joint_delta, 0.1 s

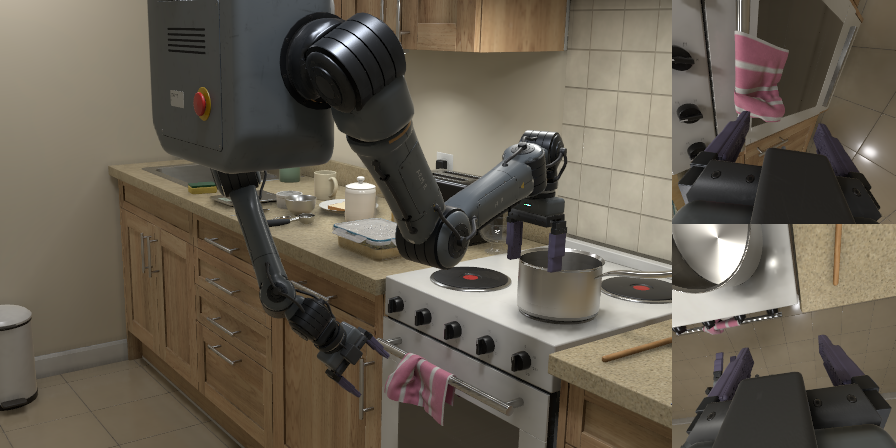R joints 31 -11 -12 78 -8 -110 23, 571 -77 1085, 0 0 -100, 0 -100 0, 94. L joints 34 35 -117 79 36 -45 -4, 398 216 790, 70 0 -71, -71 1 -70, 92. Torso joints 706. Base. Camera -598 -1172 1519, 53 81 -23, 84 -55 0

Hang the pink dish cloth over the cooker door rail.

R500500500500500501500500 L504515474544547478471501 B500500500
